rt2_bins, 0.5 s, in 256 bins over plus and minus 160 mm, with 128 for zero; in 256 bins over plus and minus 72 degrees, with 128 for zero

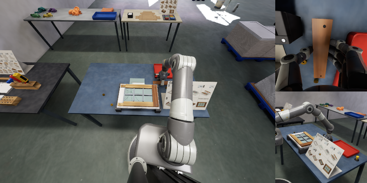R 734 33 825, 0 0 -100, 99 16 0, 49, tips 0 -38 176, 30 34 178, 0 34 178, -30 35 178. Base. Head 11 57. Camera 9 170 1681, 53 11 -84, 19 -98 0

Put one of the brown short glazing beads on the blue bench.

0 127 129 175 128 128 128 132 128 117 129 128 140 128 128 140 128 128 139 128 128 128 128 128 128
